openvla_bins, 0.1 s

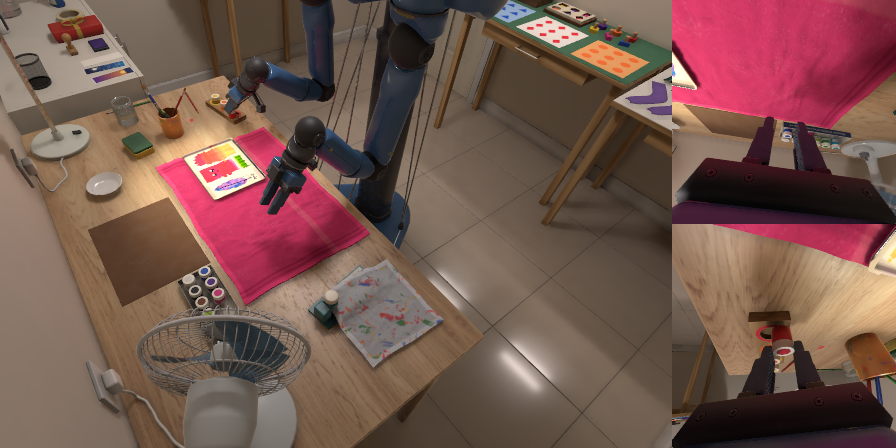R -369 -415 1431, -55 28 78, -50 64 -58, 29. L -174 -49 1059, -50 77 39, 59 64 -49, 30. Base. Camera 1656, 5 -64 -76

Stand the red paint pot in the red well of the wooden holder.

129 126 132 129 129 131 65 128 128 128 128 128 128 81 128 128 128
